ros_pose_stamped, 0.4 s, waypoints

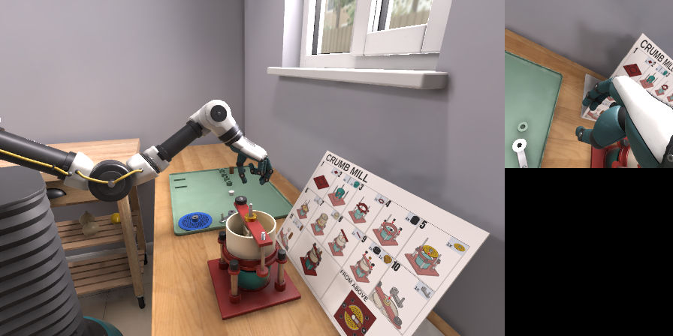R 631 -440 169, 1 0 -100, 76 -65 0, 36, tips 15 21 124, 24 72 125, 6 72 126, -10 40 66, -22 39 59. Base. Camera 125 -980 490, 64 68 -36, 73 -68 1
pose: {position: {x: 0.6310, y: -0.4398, z: 0.1694}, orientation: {x: -0.908, y: -0.419, z: -0.003, w: 0.001}}
gripper: {position: 0.0360}
thumb: {thumb_x: 0.0152, thumb_y: 0.0213, thumb_z: 0.1242}
index: {index_x: 0.0238, index_y: 0.0721, index_z: 0.1254}
middle: {middle_x: 0.0063, middle_y: 0.0724, middle_z: 0.1256}
ring: {ring_x: -0.0099, ring_y: 0.0402, ring_z: 0.0664}
little: {little_x: -0.0216, little_y: 0.0389, little_z: 0.0592}
base: {forward: 0.0000, left: 0.0000, turn_left: 0.000}

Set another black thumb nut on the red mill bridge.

pose: {position: {x: 0.6351, y: -0.4391, z: 0.1668}, orientation: {x: -0.908, y: -0.419, z: -0.001, w: 0.001}}
thumb: {thumb_x: 0.0152, thumb_y: 0.0214, thumb_z: 0.1242}
index: {index_x: 0.0238, index_y: 0.0725, index_z: 0.1253}
middle: {middle_x: 0.0063, middle_y: 0.0722, middle_z: 0.1256}
ring: {ring_x: -0.0100, ring_y: 0.0405, ring_z: 0.0659}
little: {little_x: -0.0212, little_y: 0.0394, little_z: 0.0589}
base: {forward: 0.0640, left: 0.0066, turn_left: 0.205}
